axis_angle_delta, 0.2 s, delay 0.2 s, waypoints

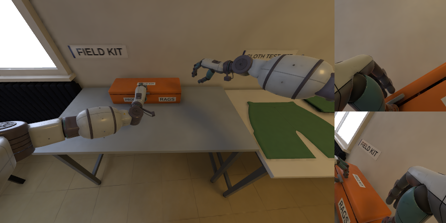R 867 -186 1071, 36 36 -86, 61 61 51, 30, tips 21 33 154, 30 83 155, 6 83 155. L 896 160 936, 84 0 -55, -55 -1 -84, 24, tips 21 -36 153, 30 -81 155, 6 -81 155. Base. Head 0 45. Camera 197 0 1446, 71 0 -71, 0 -100 0

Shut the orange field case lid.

right position: 0.0 0.1 -0.1; rotation: 0.20 -0.01 -0.98 0.2; thumb: 0.0 0.0 0.0; index: 0.0 0.0 0.0; middle: 0.0 0.0 0.0
left position: 0.0 0.0 -0.6; gripper: 2.3; thumb: 0.0 -0.1 0.0; index: 0.0 0.0 0.0; middle: 0.0 0.0 0.0
base: 0.0 0.0 0.0
